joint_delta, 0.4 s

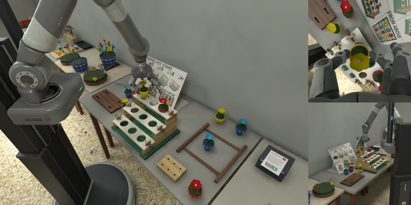R joints -15 34 23 121 -18 28 29, 424 307 237, -3 16 -99, 99 15 0, 53, tips 0 -40 176, 30 96 176, 0 37 178, -30 94 177. Torso joints 927. Base. Camera 583 -584 856, -9 77 -63, 100 7 -6

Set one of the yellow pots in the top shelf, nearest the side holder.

R482534480492496467515485t500508499i500500500m500489498r500500500 B500500500
